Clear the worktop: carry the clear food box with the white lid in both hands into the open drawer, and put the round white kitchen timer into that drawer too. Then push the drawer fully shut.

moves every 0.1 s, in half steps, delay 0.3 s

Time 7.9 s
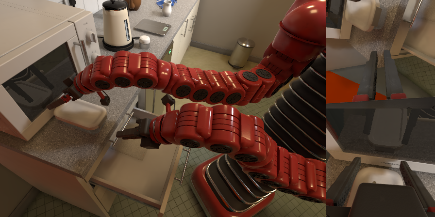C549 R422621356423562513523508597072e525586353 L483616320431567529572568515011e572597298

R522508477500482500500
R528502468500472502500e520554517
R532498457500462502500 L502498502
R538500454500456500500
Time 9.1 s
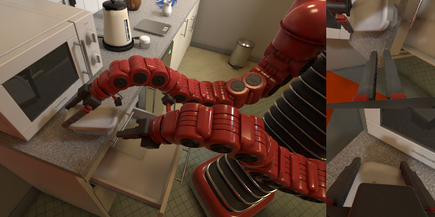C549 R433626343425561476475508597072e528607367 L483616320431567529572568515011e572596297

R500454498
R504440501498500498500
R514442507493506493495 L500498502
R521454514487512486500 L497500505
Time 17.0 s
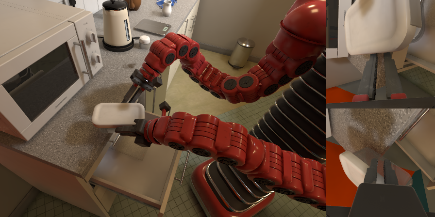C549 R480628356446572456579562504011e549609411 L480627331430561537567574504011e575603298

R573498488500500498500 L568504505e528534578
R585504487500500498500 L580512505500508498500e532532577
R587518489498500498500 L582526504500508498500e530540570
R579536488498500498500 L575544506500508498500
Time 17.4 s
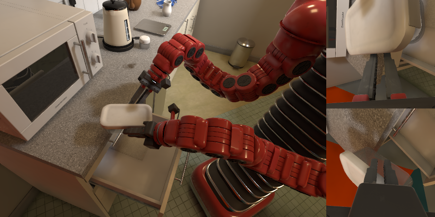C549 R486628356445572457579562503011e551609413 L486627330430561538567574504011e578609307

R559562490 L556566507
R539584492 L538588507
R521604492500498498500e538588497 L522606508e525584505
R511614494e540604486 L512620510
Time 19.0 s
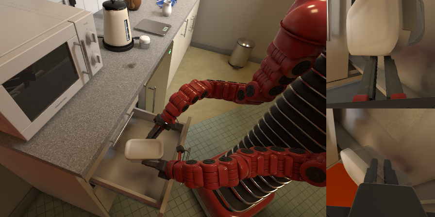C549 R501687355446573458580560501011e577648414 L499687331432562540568574501011e593649317

R453554511 L463554528502504502500e440482445
R463544507 L469548520502502500500e438470455
R472534501 L480540514
R482526500 L487528509
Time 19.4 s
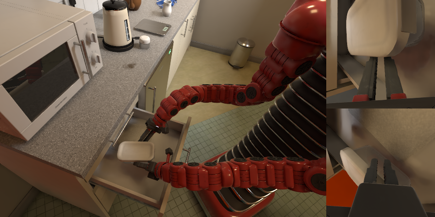C549 R490701360446573457580560501011e572654410 L489701335433562541568574500011e583649305

R491516498 L493512507500500500500
R497508496 L498504509
hold
L504498507
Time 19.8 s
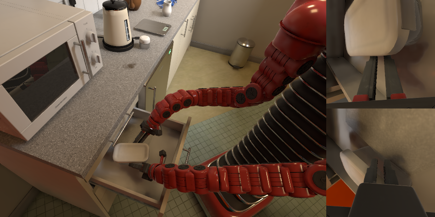C549 R485707361445572458580561501011e570657407 L485707336432561541568574501011e577647302

hold
hold
R500498500 L505498503
R501498504 L506498499
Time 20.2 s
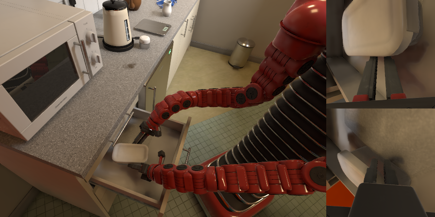C549 R485708361445572458579561501011e570657407 L484708336432561541567574501011e576647302

R504490511 L511494492
R512480518 L515486483
R523460524 L521472473500502500500
R533444524 L529456470e541516500
R546426517 L539442468e552512514
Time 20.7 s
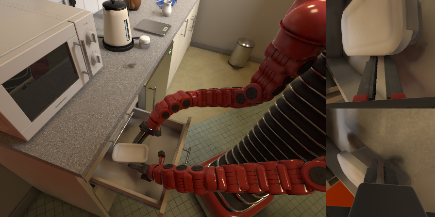C549 R485707362445572458579561501011e570657408 L484708336433561541568574501011e577647302

R554416514500498500503 L544428467500500502505e555504530
R560410517502494502500e535460544 L548420466
R561412533509490502506e535466542 L548418464500500500524
R556420558515484505500 L534416467
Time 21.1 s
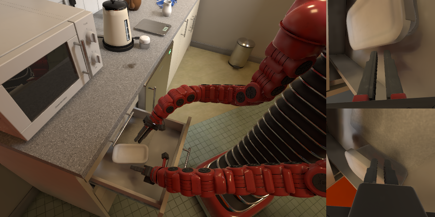C549 R490700366445572458579561501011e574653414 L488703332433562541568573500011e583650303

R550426580522480506503 L517412470502500500538
R544434599526476507500 L493414473
R544438610530472506504 L482422479500500500527
R541440616532470508500 L476436482
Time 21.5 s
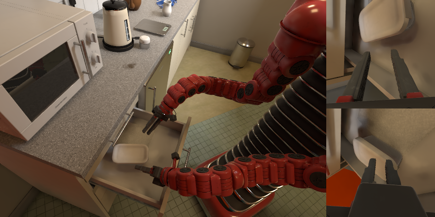C549 R500685371445573460578562507017e581646421 L496689326433562541568574500039e591649310

R542438618533470510504 L482454489
R544440618533470510500 L491472494
R542438618533472510505e534450561 L497486496
R540436619533474510500e536450558
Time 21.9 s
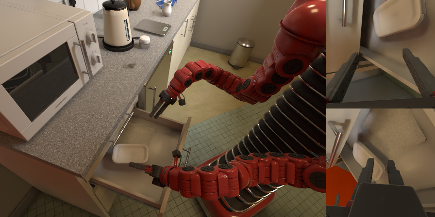C549 R509673391447577465571563532028e589636435 L494675321433562541568574501080e587641307

R537434617533476512506e537454554
R531428616532482518500e546458548
R529424615531486522508e552460547
R522416614530490527500e559462541
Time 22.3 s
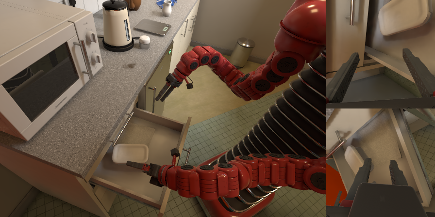C549 R515665409448580471562559552033e594630443 L492673321433561541568574501080e586640306

R520412612528492529507e560466537 Le500498498
R516412611527494531500e560470535
R511412610526494529506e549474531
R501418610527494523500
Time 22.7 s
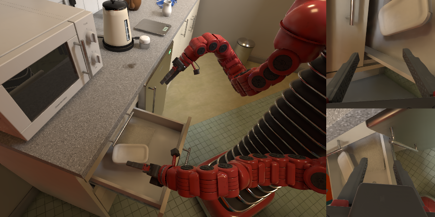C549 R520651431439577481548554569053e605622452 L492673321432561541568574501080e586640306

R487428609529494511505
R466442609530492496500
R450452610529492484505
R436460608530492476500
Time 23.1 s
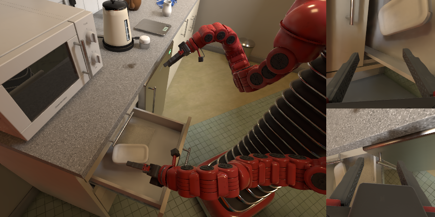C549 R522638447429569489537551578060e611619456 L493673320432561541568574501080e586640306

R433464603531492469504
R439470585527494470500e353426470
R452476567524496475500e373428447
R462478556520498480500e384428427
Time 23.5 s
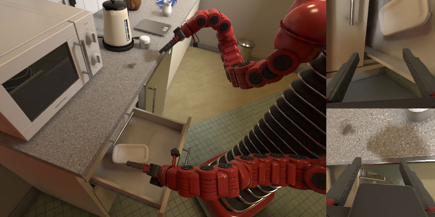C549 R513629469435576497535533588074e590607461 L492673321432561541568574501080e586640306

R468478553519498482503e382424419
R466484554518498480500e378428440
R460486557520496476500e384428468
R464484554520496478500e403434484
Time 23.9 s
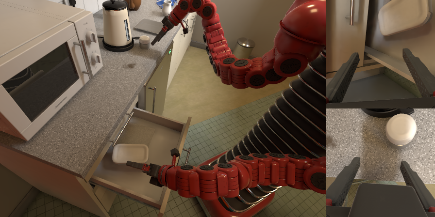C549 R504626480445584503534519592074e574597455 L492673321433561541568574501080e586640306

R472482544517496482500e428438488 L502496502
R487486525e461460487
R494486511507500496500 L502496500
R502496502
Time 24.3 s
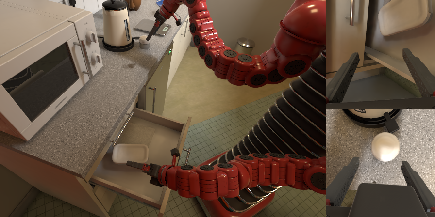C549 R497624490456589510533507594077e555584449 L492673321433561541568574501080e586640306

hold
hold
R502496498
hold
